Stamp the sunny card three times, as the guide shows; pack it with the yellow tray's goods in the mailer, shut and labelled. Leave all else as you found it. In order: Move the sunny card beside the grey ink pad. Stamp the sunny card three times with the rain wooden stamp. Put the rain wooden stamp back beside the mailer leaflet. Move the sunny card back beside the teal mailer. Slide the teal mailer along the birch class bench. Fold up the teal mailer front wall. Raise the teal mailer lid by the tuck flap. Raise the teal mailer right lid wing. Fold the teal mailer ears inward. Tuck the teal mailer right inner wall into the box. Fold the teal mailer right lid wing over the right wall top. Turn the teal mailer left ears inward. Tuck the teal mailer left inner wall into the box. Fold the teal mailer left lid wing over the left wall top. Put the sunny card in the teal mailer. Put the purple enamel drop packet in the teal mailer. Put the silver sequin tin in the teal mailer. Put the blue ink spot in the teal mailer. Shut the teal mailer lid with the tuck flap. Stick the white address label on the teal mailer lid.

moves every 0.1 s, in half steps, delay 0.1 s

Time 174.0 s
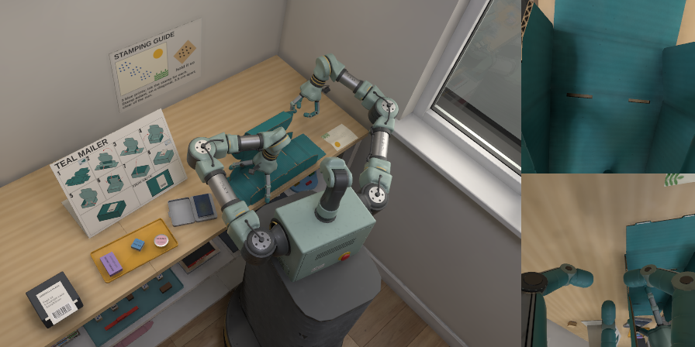C553 R582851594470594484504484401041t500472633i525514633m476515633e653809559 L540875521479598495404480520142t500609627i595445628m404445628e488814499

R526534495526532493500
R499542466526532493500
R472560449522526497500
R458578453516518497500
R463586463
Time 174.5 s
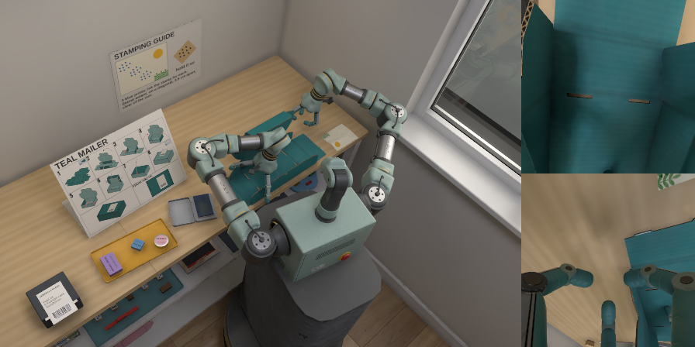C553 R583860590472596505484501401041t500472633i525514633m476514633e662813558 L540875521478598495404480520142t500609627i595444628m404445628e488814499

R473578471 Lt500502499
R491552472
R505528472 Lm511501507
R517510471500502500500
R523502469500504500500
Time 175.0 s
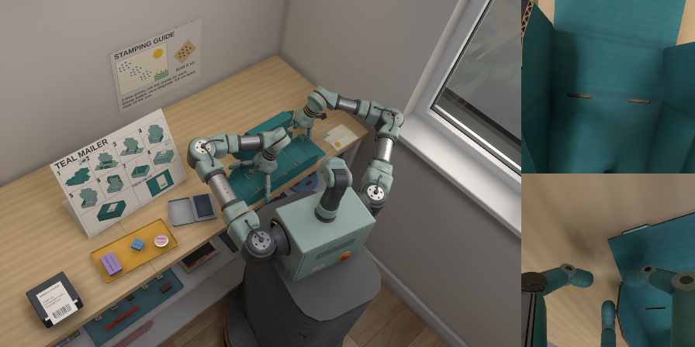C553 R580874583473596508481503402041t500472633i525514633m476514633e663821558 L540875521478598495404480520142t500610626i595444628m404445628e488814499

R529500463498508502500 Lt500499500i500501500
R528498453496510502500
R524498445496512502500
R514498437494514500500
R502498432490522498500 Li502499498
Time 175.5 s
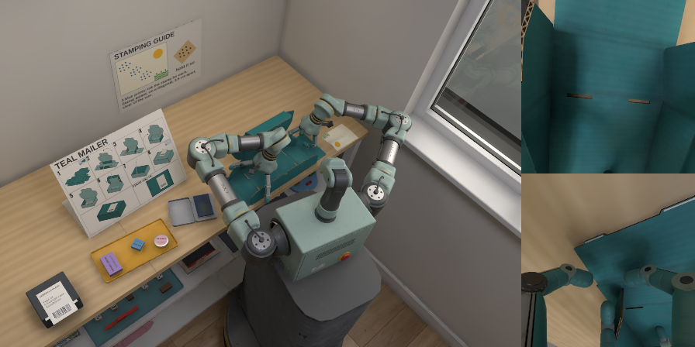C553 R585874575472596509474501403041t500472633i525514633m475514633e670822556 L540875521478597495404480520142t500609627i594446630m404445628e488814499

R487498428484532495500m501500499
R474498431480538493500
R464496437478540493500 Li503498497
R456496448480542493500
R450494458480540493500m500501500
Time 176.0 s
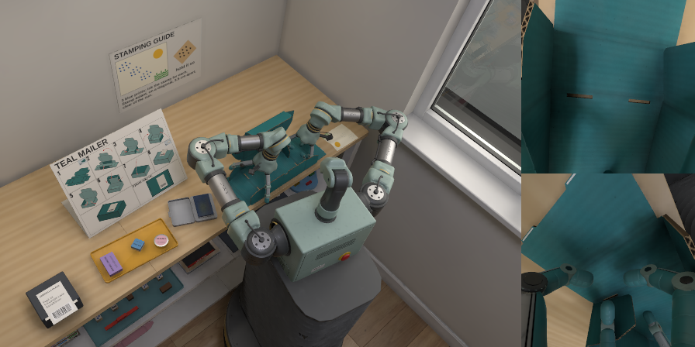C553 R581874559478597502448490415040t500472633i525514633m476513632e664823558 L540875521478598495404480520142t500609627i595445629m404445628e488814499

R447494472484536493500 Li502498498m512502507
R453494484488528494500m500502501
R482498495496510498500
R516500501504490502500
R543502514512472506500 Li498500501m511502507
